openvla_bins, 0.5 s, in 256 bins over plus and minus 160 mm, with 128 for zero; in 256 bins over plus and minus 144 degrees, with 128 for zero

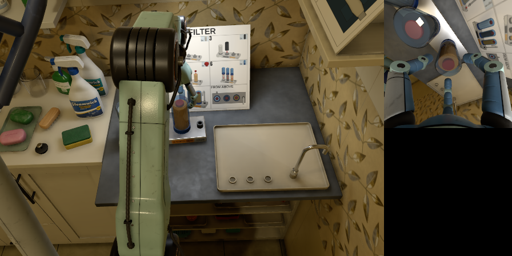R -41 -90 1041, 5 64 77, 91 -35 24, 67, tips 0 -42 147, 36 21 147, -36 21 147. Base. Camera 910, -4 -64 -77

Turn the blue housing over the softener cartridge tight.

128 132 133 126 93 85 121 128 128 128 128 128 128 128 128 128 128 128 128
